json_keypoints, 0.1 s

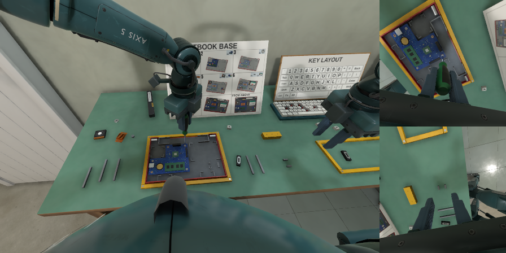R 325 -393 975, 0 0 -100, -100 0 0, 34. L 432 -19 953, 1 0 -100, 76 -65 1, 22. Base. Head -5 48. Camera 108 -7 1298, 67 -6 -74, -9 -100 0
{"right": {"points": [324.1, -393.0, 1095.0, 351.7, -392.8, 975.2, 297.5, -393.0, 974.9]}, "left": {"points": [430.9, -19.1, 1073.3, 448.0, -32.7, 953.4, 415.9, -5.3, 953.2]}, "base": [0.0, 0.0, 0.000], "head": [-0.085, 0.837]}

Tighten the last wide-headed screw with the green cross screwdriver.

{"right": {"points": [324.3, -393.0, 1095.0, 351.8, -392.9, 975.1, 297.7, -393.1, 974.9]}, "left": {"points": [431.0, -17.8, 1071.3, 434.7, -27.5, 951.3, 428.0, -8.6, 951.3]}, "base": [-0.1, -0.1, 0.000]}
